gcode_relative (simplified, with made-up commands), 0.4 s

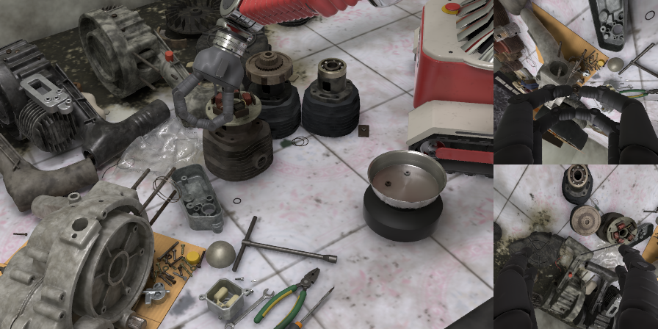R 649 69 380, 0 0 -100, 0 100 0, 126, tips 18 -74 147, 18 74 147, -18 74 147, -18 -74 147. L 667 454 246, 32 61 -72, -87 -12 -49, 8, tips 18 12 130, 18 -12 131, -18 -6 130, -18 6 130. Camera 323 1268 916, 22 -72 -66, -97 -24 -7

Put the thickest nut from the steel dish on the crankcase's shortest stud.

T2 G91 G1 X26.3 Y13.1 Z-10.8 A7.4 B9.5 C-10.1 S0.0
